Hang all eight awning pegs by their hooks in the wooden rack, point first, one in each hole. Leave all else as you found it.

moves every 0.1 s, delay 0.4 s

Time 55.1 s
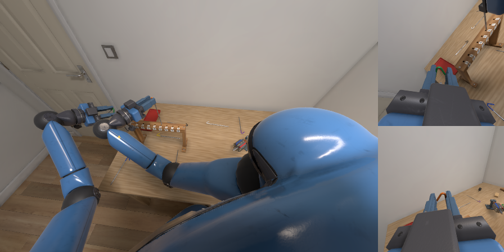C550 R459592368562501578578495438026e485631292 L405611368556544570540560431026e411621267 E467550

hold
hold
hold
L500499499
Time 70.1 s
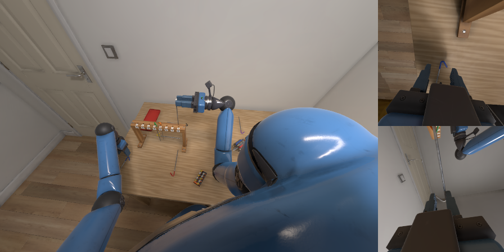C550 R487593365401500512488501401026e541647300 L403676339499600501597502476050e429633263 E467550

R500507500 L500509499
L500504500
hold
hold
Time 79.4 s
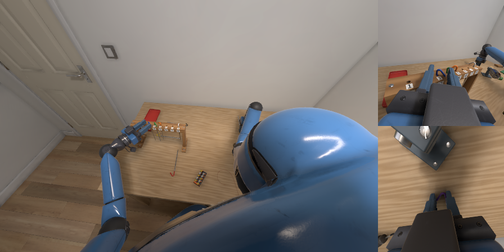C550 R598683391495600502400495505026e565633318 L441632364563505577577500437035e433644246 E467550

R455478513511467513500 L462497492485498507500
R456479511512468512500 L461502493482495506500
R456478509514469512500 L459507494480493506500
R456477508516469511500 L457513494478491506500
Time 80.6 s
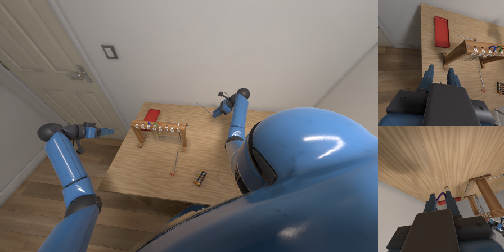C550 R541653404436577509489503401026e557630325 L386640354533578553594478474035e410625262 E467550

R468477500519481510500 L466507481482482507500
R477483499514487507500 L476504486487486506500
R487490499508493505500 L486502491492492504500
R494495499504496503500 L494501496
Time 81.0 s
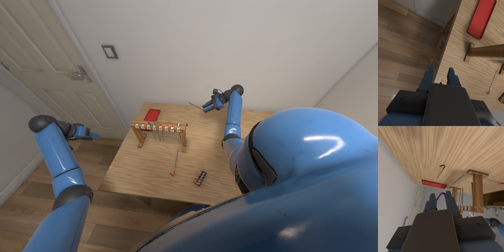C550 R523641406422562506523537410026e553629328 L367645345512595529598484512035e405617267 E467550

R499498500 L499500499499499501500
hold
hold
hold
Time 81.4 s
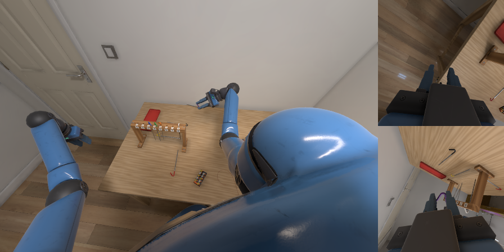C550 R516636405417555503531552420026e551628329 L359647341503598517596492527035e403613270 E467550

B500502498
B500506495
B500511490
B500516486
B501520482
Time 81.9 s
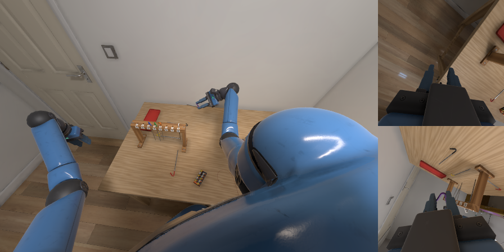C550 R516636406417555503532552421026e551628329 L359647341502599517596493528035e403613270 E467550

B501524479
L499500499 B501528475
B501532471
B501536467
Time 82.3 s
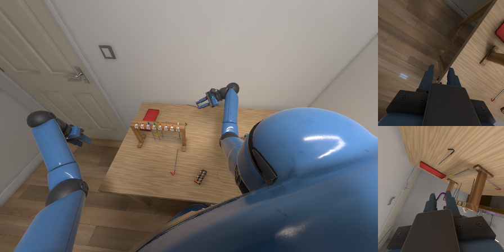C550 R516636405417555503531552420026e551628328 L359647341502599517596493528035e402613270 E467550

B501540464
B502543461
B502547457
B502550454
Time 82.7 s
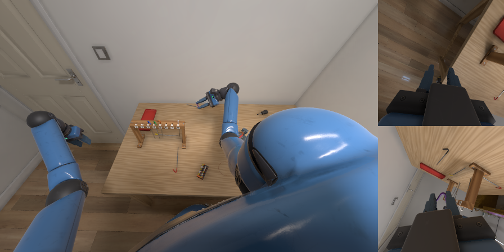C550 R516636405417555503531552420026e551628327 L359647341502599517596493528035e402613270 E467550

B503553452
B503556449
B503559446
B503562444
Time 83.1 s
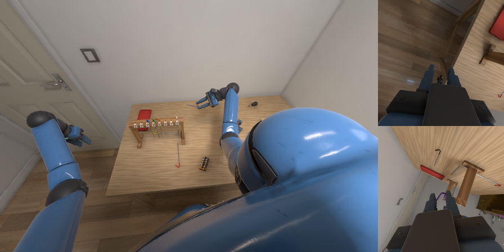C550 R516636406417555503531552420026e551628326 L359647341502599517596493528035e402613270 E467550

B504564442
B504566440
B504568438
B504570437
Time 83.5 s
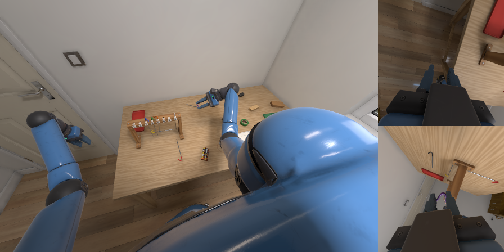C550 R516636406417555503531552421026e550628326 L359647341502599517596493528035e401613270 E467550

B505571436
B505572435
B505573433
B505573433
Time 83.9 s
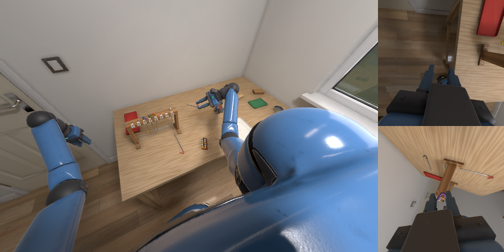C550 R516636406417555503531552421026e550628326 L359647341502599517596493528035e401613270 E467550

B505573433
B505573434
B505573433
B504572434
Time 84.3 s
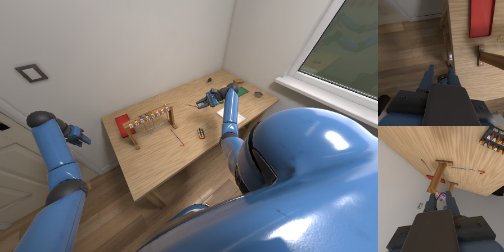C550 R516636406417555503531552421026e550628326 L359647341502599517596493528035e401613270 E467550

B504572435
B504571436
B505570437
B504568438
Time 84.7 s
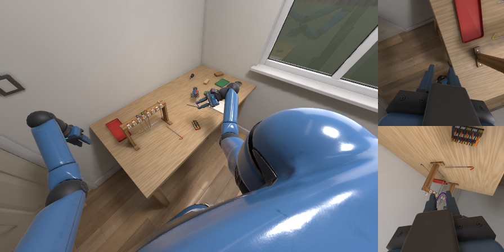C550 R516636406417555503531552421026e550628326 L359647341502599517596493528035e401613270 E467550

B504566440
B504564442
B504562443
B503559446
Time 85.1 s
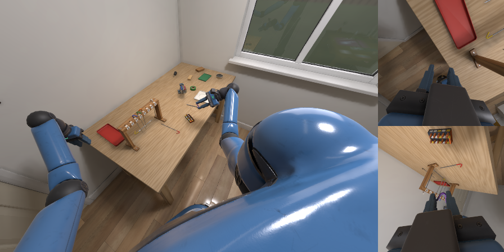C550 R516636406417555503531552421026e550628326 L359647341502599517596493528035e401613270 E467550

B503556449
B502553452
B502551454
B502547457
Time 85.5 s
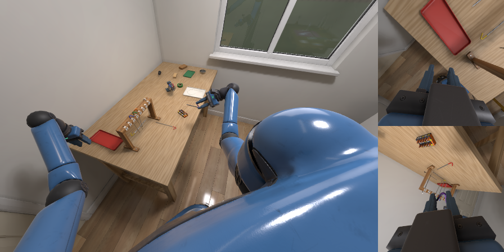C550 R516636406417555503532552421026e551628327 L359647341502599517596493528035e402613270 E467550

B502543460
B501540464
B501536467
B501532471
